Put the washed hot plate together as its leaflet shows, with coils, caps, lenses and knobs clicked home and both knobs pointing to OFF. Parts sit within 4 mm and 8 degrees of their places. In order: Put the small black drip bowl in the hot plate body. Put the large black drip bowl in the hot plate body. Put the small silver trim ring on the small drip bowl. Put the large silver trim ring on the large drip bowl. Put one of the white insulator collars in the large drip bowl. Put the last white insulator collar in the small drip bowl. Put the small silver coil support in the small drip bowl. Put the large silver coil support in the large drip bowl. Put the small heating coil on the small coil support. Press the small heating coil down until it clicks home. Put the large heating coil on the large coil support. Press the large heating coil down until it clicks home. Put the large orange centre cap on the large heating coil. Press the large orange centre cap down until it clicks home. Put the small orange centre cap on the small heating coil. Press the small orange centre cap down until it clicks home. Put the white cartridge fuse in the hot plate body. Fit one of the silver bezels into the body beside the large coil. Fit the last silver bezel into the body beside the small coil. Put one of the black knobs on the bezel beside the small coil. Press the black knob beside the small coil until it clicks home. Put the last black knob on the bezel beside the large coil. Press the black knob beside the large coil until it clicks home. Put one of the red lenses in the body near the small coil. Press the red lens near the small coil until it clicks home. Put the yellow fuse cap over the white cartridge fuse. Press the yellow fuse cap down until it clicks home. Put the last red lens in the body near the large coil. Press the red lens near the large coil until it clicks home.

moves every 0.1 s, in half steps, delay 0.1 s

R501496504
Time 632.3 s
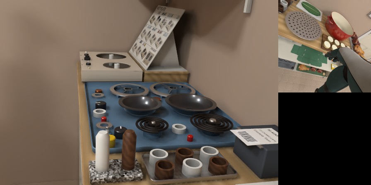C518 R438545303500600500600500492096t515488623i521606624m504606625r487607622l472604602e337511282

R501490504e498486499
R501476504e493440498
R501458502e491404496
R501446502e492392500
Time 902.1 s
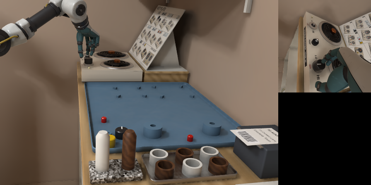C518 R447561557500600500538500593052t515514624i523580626m506582626r490540566l479539559e378544495

R527484411500536500500
R530496400500540500500m500499500
R531502402500540500500
R531506402500540500500
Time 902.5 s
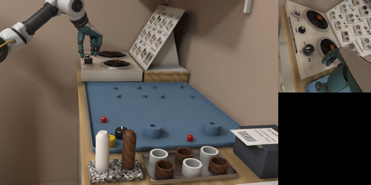C518 R453560538500600501560499580050t515514624i524579625m506580625r490540566l479539559e381549482

R530508400498540501500
R530508400498540501500
R530508400500540500500
R530508400500540500500
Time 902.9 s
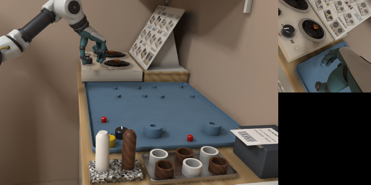C518 R460562518500600500580500560050t515514624i524579625m506580625r490540566l479539559e383552465

R532508400500540500500
R531506402500540500500
R530508400498542501500
R530508400498542501500
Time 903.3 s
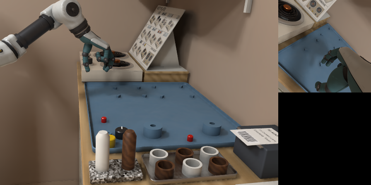C518 R467564498500600501594500535050t515514624i524579625m506580625r490540566l479539559e386550447

R532508400499542498500
R530508400499540498500
R530508400500540500500
R530508400500540500500
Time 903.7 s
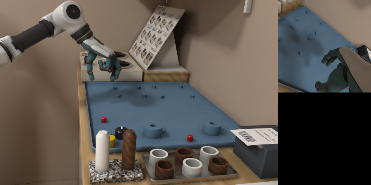C518 R474566478500600501600500507050t515514624i524579625m506580625r490540566l479539559e388545430

R531506402500540500500
R531508402498540501500
R531506402498540501500
R532508400498542501500
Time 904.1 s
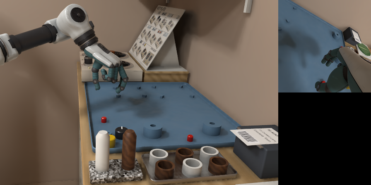C518 R481569458500600500598500479050t515514624i524579625m506580625r490540566l479539559e390537419

R533508402500542500500
R531510402500540500500
R530514405499540498500
R528520407498540499500
